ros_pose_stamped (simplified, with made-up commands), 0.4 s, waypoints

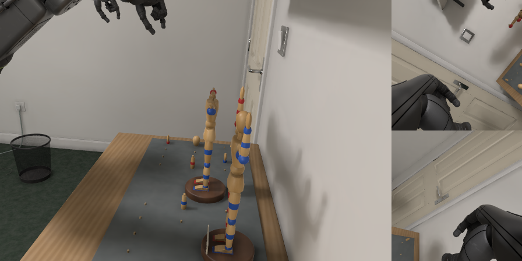R 539 -169 456, 38 -18 -91, 91 25 33, 18, tips 13 18 105, 13 61 105, 5 36 62, -9 34 55, -18 33 50. L 542 167 455, 42 0 -91, -72 61 -33, 17, tips 13 -19 104, 12 -60 105, 6 -37 62, -8 -33 55, -18 -33 50. Base. Camera 60 -1014 538, 56 74 -38, 81 -58 6
right_pose: {position: {x: 0.5386, y: -0.1685, z: 0.4557}, orientation: {x: 0.611, y: 0.762, z: 0.050, w: 0.207}}
right_gripper: {position: 0.0179}
right_thumb: {thumb_x: 0.0126, thumb_y: 0.0180, thumb_z: 0.1047}
right_index: {index_x: 0.0129, index_y: 0.0608, index_z: 0.1054}
right_middle: {middle_x: 0.0054, middle_y: 0.0363, middle_z: 0.0622}
right_ring: {ring_x: -0.0085, ring_y: 0.0340, ring_z: 0.0553}
right_little: {little_x: -0.0179, little_y: 0.0328, little_z: 0.0499}
left_pose: {position: {x: 0.5419, y: 0.1672, z: 0.4553}, orientation: {x: -0.431, y: 0.876, z: -0.093, w: 0.193}}
left_gripper: {position: 0.0167}
left_thumb: {thumb_x: 0.0126, thumb_y: -0.0191, thumb_z: 0.1042}
left_index: {index_x: 0.0122, index_y: -0.0600, index_z: 0.1054}
left_middle: {middle_x: 0.0056, middle_y: -0.0368, middle_z: 0.0624}
left_ring: {ring_x: -0.0082, ring_y: -0.0334, ring_z: 0.0550}
left_little: {little_x: -0.0180, little_y: -0.0327, little_z: 0.0495}
base: {forward: 0.0000, left: 0.0000, turn_left: 0.000}

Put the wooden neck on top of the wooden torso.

right_pose: {position: {x: 0.5388, y: -0.1681, z: 0.4558}, orientation: {x: 0.611, y: 0.762, z: 0.050, w: 0.207}}
right_gripper: {position: 0.0182}
right_thumb: {thumb_x: 0.0128, thumb_y: 0.0180, thumb_z: 0.1047}
right_index: {index_x: 0.0128, index_y: 0.0608, index_z: 0.1054}
right_middle: {middle_x: 0.0054, middle_y: 0.0363, middle_z: 0.0620}
right_little: {little_x: -0.0173, little_y: 0.0328, little_z: 0.0493}
left_pose: {position: {x: 0.5422, y: 0.1675, z: 0.4552}, orientation: {x: -0.431, y: 0.876, z: -0.093, w: 0.193}}
left_gripper: {position: 0.0170}
left_thumb: {thumb_x: 0.0128, thumb_y: -0.0197, thumb_z: 0.1042}
left_index: {index_x: 0.0122, index_y: -0.0598, index_z: 0.1054}
left_middle: {middle_x: 0.0055, middle_y: -0.0368, middle_z: 0.0625}
left_little: {little_x: -0.0178, little_y: -0.0326, little_z: 0.0492}
base: {forward: 0.0179, left: 0.0187, turn_left: -0.187}
